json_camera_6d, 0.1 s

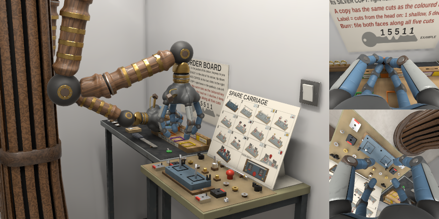R 58 78 1488, 0 97 23, -38 -21 90, 78, tips 0 -49 179, 49 0 179, 0 48 179, -48 0 179. L 68 42 2051, 88 0 47, 41 -50 -76, 9, tips 0 12 178, 16 0 178, 0 -17 178, -16 1 178. Base. Camera 598, 0 -97 -23
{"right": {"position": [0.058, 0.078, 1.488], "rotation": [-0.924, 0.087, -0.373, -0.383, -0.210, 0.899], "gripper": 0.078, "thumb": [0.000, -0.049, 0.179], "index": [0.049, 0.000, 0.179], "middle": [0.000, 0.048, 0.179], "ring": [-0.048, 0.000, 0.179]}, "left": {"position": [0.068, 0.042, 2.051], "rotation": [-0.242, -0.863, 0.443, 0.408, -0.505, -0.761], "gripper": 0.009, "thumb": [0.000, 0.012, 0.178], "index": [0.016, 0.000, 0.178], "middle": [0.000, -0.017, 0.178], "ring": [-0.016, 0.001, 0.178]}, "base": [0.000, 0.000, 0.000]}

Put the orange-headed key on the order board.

{"right": {"position": [0.058, 0.078, 1.489], "rotation": [-0.924, 0.087, -0.374, -0.384, -0.210, 0.899], "gripper": 0.078, "thumb": [0.000, -0.049, 0.179], "index": [0.049, 0.000, 0.179], "middle": [0.000, 0.049, 0.179], "ring": [-0.048, 0.000, 0.179]}, "left": {"position": [0.068, 0.048, 2.053], "rotation": [-0.242, -0.864, 0.442, 0.409, -0.504, -0.761], "gripper": 0.000, "thumb": [0.000, -0.001, 0.171], "index": [-0.002, 0.000, 0.166], "middle": [0.000, 0.003, 0.166], "ring": [0.002, 0.000, 0.167]}, "base": [0.000, 0.000, 0.000]}
